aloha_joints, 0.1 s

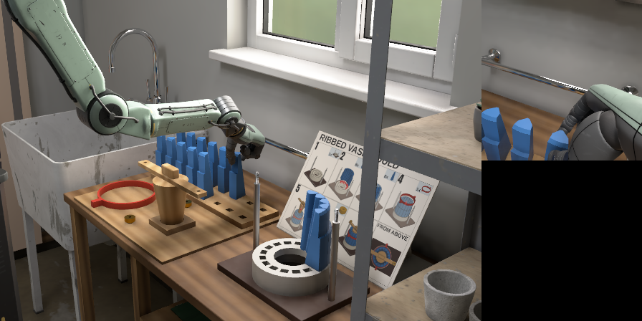R joints 20 19 67 30 -49 -8, 719 -99 156, 16 40 -90, 96 -28 5, 10, tips 20 36 148, 21 76 150, 8 53 87, -14 49 78. Torso joints 831. Camera -701 -1155 814, 75 56 -35, 59 -80 0
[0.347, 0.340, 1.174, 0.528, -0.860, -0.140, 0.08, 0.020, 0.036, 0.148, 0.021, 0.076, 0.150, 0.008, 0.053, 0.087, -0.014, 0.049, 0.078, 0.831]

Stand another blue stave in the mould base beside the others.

[0.347, 0.340, 1.175, 0.528, -0.861, -0.139, 0.00, 0.022, 0.054, 0.142, 0.024, 0.058, 0.143, 0.008, 0.053, 0.083, -0.014, 0.049, 0.074, 0.831]
